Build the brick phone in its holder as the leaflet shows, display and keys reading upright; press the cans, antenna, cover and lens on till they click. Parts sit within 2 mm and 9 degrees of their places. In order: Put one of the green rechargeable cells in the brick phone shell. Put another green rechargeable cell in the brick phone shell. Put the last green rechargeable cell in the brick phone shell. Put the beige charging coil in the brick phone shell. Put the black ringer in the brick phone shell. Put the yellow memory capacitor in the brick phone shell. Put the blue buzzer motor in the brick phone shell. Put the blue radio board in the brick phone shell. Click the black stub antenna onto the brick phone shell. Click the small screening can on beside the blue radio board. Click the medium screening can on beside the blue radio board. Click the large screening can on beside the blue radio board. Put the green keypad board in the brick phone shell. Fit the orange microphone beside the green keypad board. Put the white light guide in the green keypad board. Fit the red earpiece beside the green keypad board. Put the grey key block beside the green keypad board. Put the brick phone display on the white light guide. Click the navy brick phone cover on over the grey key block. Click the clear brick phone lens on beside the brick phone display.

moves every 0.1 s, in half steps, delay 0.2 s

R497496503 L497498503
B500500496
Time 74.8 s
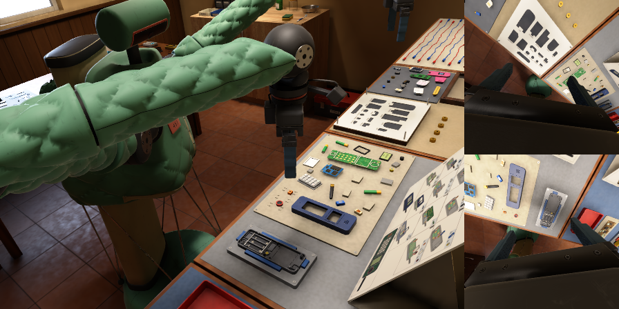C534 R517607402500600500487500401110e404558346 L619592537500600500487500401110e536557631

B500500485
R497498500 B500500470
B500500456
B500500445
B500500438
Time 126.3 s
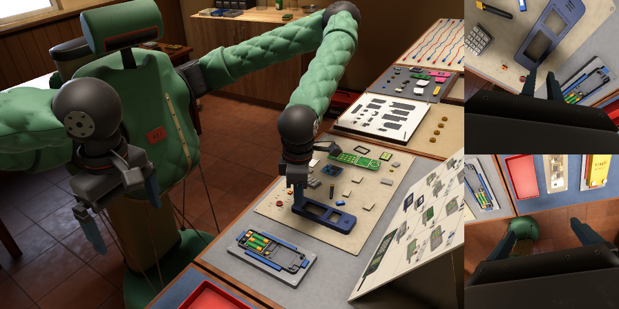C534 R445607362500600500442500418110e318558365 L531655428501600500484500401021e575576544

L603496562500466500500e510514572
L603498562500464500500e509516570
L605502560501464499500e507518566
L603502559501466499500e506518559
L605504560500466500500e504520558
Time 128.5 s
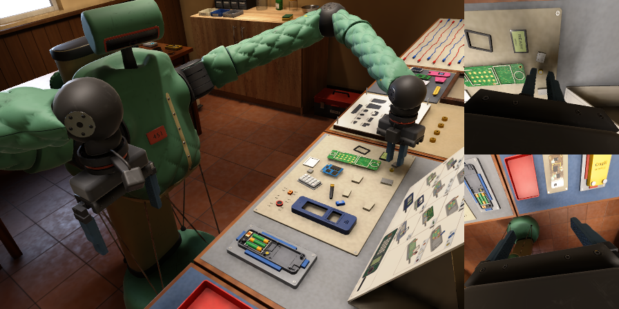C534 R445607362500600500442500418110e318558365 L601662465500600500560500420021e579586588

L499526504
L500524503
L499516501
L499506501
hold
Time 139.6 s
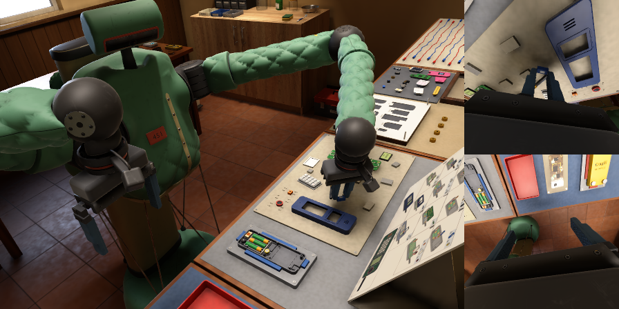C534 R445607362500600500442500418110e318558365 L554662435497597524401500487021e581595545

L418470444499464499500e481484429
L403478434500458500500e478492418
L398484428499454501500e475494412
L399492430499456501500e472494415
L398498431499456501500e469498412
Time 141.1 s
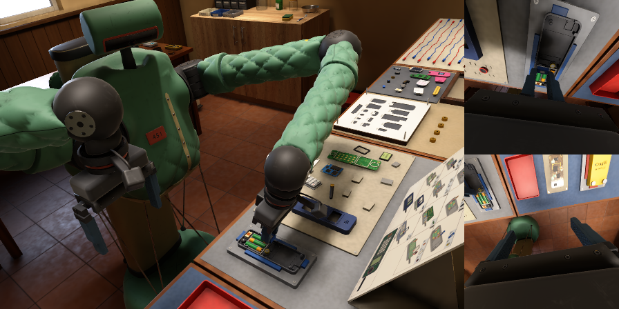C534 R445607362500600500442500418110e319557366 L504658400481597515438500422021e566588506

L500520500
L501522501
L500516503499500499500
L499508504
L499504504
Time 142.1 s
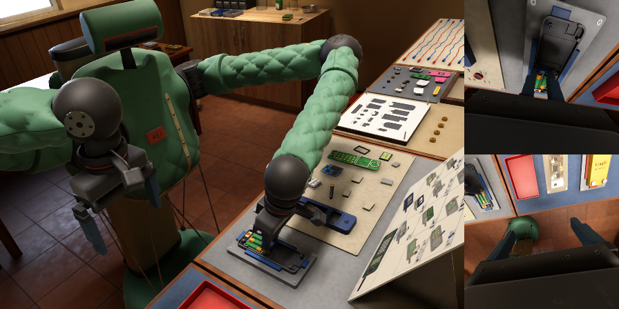C534 R445607362500600500442500418110e319557366 L504664400481597515438500422021e567591505

L500498503
hold
hold
hold
L500494503
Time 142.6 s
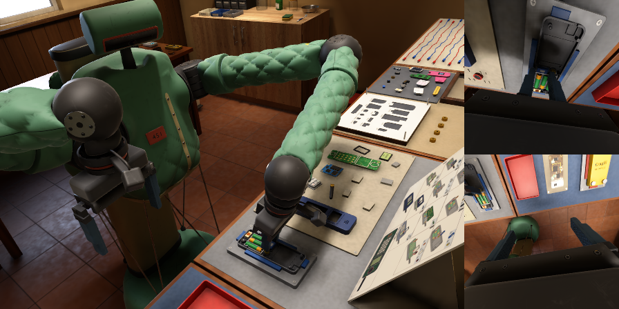C534 R445607362500600500442500418110e319557366 L504664400481597515438500422026e567591505

L500488503
L499482501
L500476506500498500512
L514474523499486499500
L532476545497472494500e518476552
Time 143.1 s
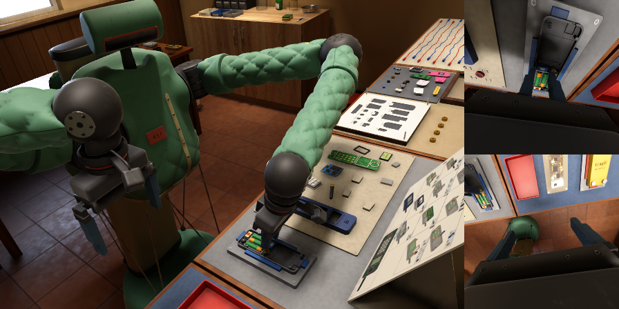C534 R445607362500600500442500418110e319557366 L504661400481597515438500422026e566590506

L553478570495456490500e525466582
L565478586494446489500e529466605
L572484596495440487500e527466616
L572488596498440487500e519470610
L572492596501440487500e513474607
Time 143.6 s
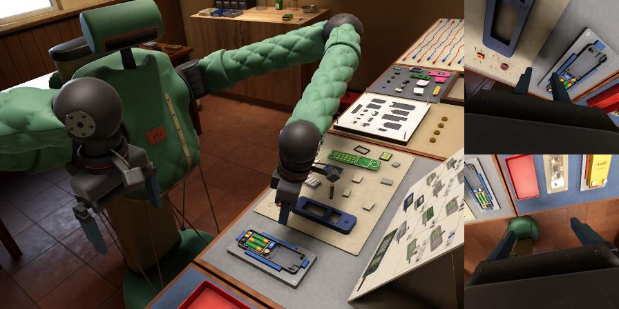C534 R445606362500600500442500418110e319557366 L519656418486599503476500403038e574579532

L571496594501442487500e508478602
L573498599501442487500e503480600
L574500600504442487500e500484595
L573504599505440488500e497488587
L571510597508440488500e497496581
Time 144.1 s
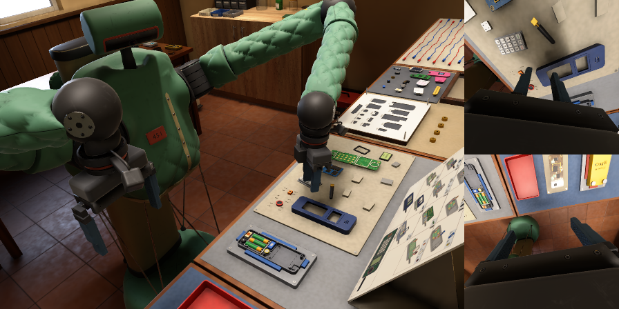C534 R445607362500600500442500418110e318558365 L537655442497600498527499404038e576573558

L562514589507448490500e495500565
L550516576507456493500e495502553
L536516552505470494500
L523516532504480496500
L509508517503490497500
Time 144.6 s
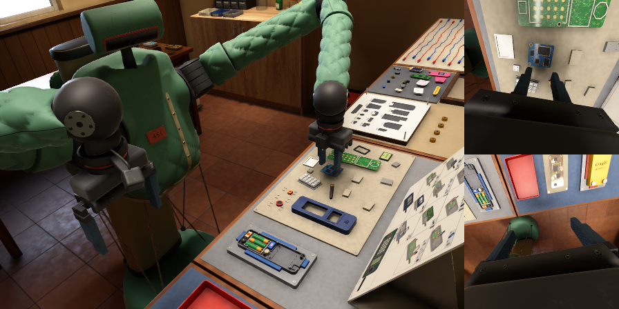C534 R445607362500600500442500418110e318558365 L555660466505600505571500429038e575571583

hold
hold
L500498503500500500500
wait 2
L499498501
hold
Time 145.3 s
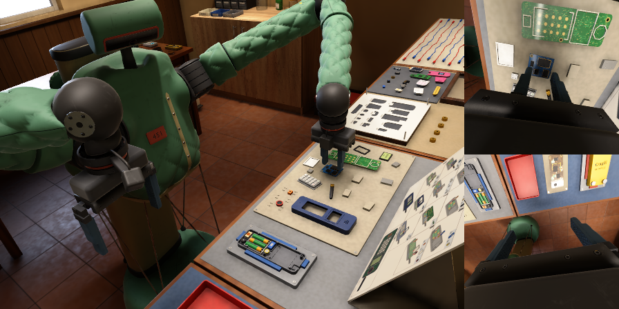C534 R445607362500600500442500418110e319558365 L557661468506600506574500433038e575572584

hold
L500498503
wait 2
L500512503
L500524503
L500522503
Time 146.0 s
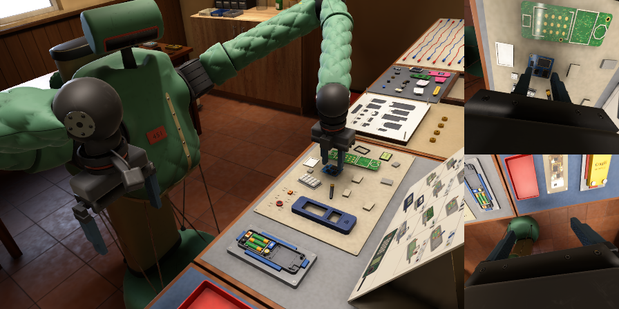C534 R445607362500600500442500418110e319558365 L557662467506600506574500433038e575572584

L499512501
L499504501
hold
hold
L500498503500500500492
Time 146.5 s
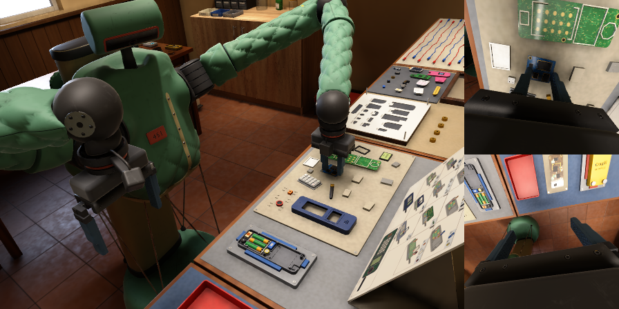C534 R445607362500600500442500418110e318558365 L557666467506600506574500433038e576574583

hold
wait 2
L499496501
L499488501500500500497
L500478503
L500470503500500500497e496488499
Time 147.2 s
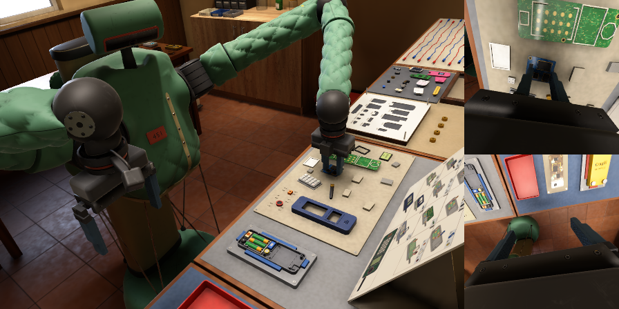C534 R445607362500600500442500418110e319558365 L557666467506600507574500433033e576574583

L491468489500500500497e496482483
L477470466500498500497e499482453
L463478437500498500497e502482421
L449482410500498500497e498480390
L440484397500498500497e493482374
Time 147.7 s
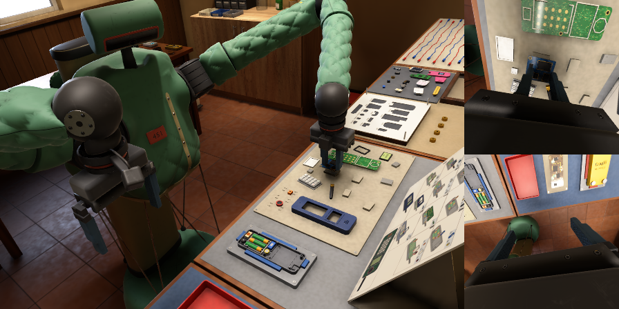C534 R445606362500600500442500418110e318558365 L555659464506600507574500433033e575570579

L436486393500498500497e490488369
L437490394499498499497e484492372
L437494394497496500497e478496372
L438496395499496501497e476504375
L436498393499498501497e469508371
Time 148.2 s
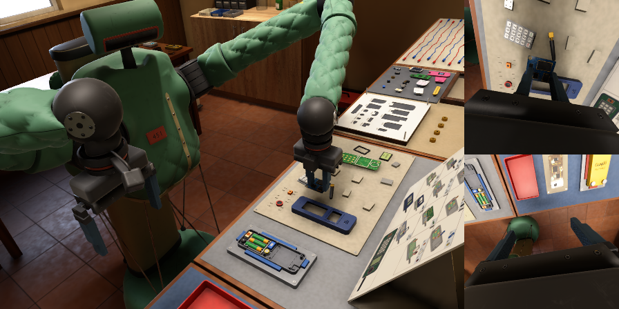C534 R445607362500600500442500418110e319558365 L538656435506600507576500435033e571564547

L436500393499498499497
L438502395
L442506404497498500500
L449508416e460522401
L462508435500498500497
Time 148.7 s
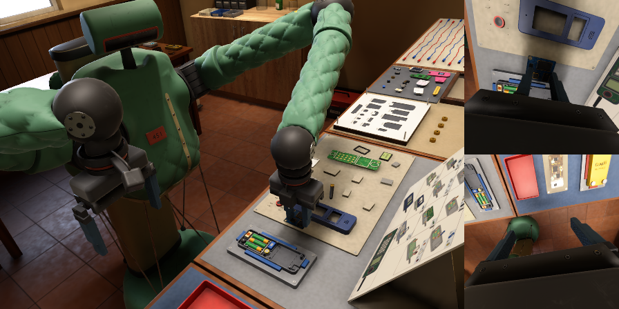C534 R445607362500600500442500418110e319558366 L521656405506600508577500437033e561564515

L474510455500498500497
L486508477497498500497
L495502493497500500497
L500496503499500499497
L502496504499500499497
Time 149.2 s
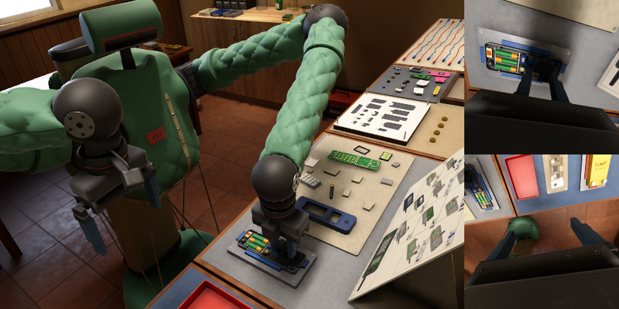C534 R445607362500600500442500418110e319557366 L511660389505600507579500438033e553568498

L500496503500500500497
L499502501500500500497
L500512503500500500497
L500516506
L500514506
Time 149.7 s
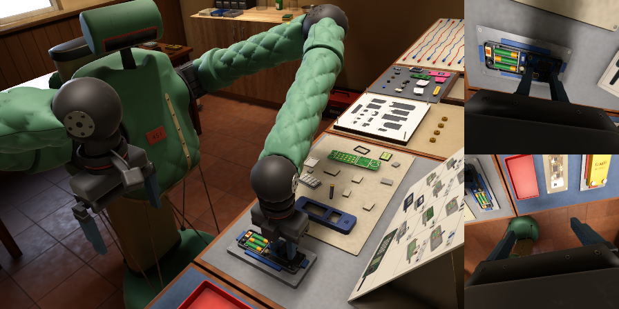C534 R445607362500600500442500418110e319557366 L511660389506600507579500438033e553569497

L500510503
L499510501
L499508501
hold
hold
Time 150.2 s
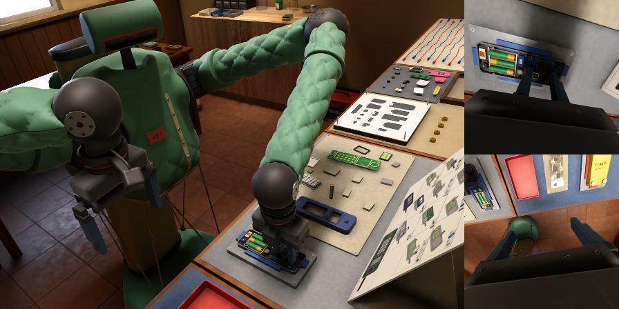C534 R445607362500600500442500418110e319557366 L511665389506600507579500438033e554571497

hold
hold
L500498503500500500510
L500498503500500500505
hold
hold
